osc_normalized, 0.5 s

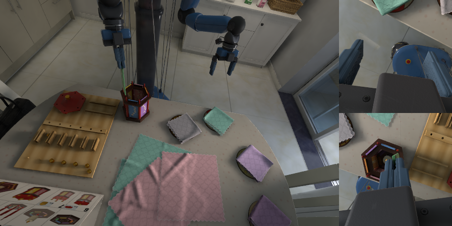R 439 -159 342, 41 10 -91, 23 -97 0, 4. L 365 339 243, 26 0 -97, 0 -100 0, 94. Base. Camera 965 -120 768, -55 22 -81, 16 98 15

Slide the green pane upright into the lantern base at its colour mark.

[0.001, -0.001, -0.184, 0.000, 0.000, 0.000, 1.00, 0.000, 0.000, 0.000, 0.000, 0.000, 0.000, -1.00, 0.000, 0.000, 0.000]
